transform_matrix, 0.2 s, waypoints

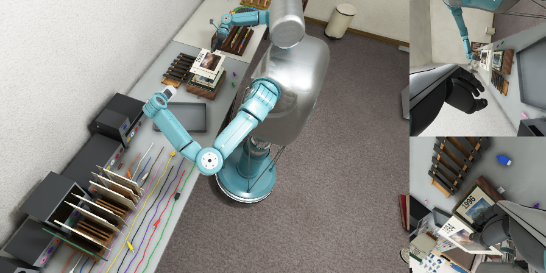R 475 -231 191, -8 100 3, -1 3 -100, 1, tips 15 38 124, 23 53 125, 6 54 125. L 467 294 302, 61 -32 -73, 25 95 -21, 15, tips 15 -32 124, 24 -62 125, 6 -62 125. Base. Camera -7 897 1110, 22 -51 -83, -89 -46 5
right matrix: 0.996 -0.015 -0.083 0.475 0.084 0.029 0.996 -0.231 -0.012 -0.999 0.030 0.191; gripper: 0.001; thumb: 0.015 0.038 0.124; index: 0.023 0.053 0.125; middle: 0.006 0.054 0.125
left matrix: -0.755 0.252 0.605 0.467 0.060 0.946 -0.320 0.294 -0.653 -0.205 -0.729 0.302; gripper: 0.015; thumb: 0.015 -0.032 0.124; index: 0.024 -0.062 0.125; middle: 0.006 -0.062 0.125
base: 0.000 0.000 0.000

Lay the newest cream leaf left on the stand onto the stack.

right matrix: 0.996 -0.042 -0.082 0.478 0.083 0.037 0.996 -0.241 -0.039 -0.998 0.041 0.152; gripper: 0.000; thumb: 0.016 0.054 0.118; index: 0.022 0.045 0.122; middle: 0.006 0.047 0.121
left matrix: -0.755 0.252 0.605 0.468 0.060 0.946 -0.320 0.294 -0.653 -0.205 -0.729 0.302; middle: 0.006 -0.061 0.125
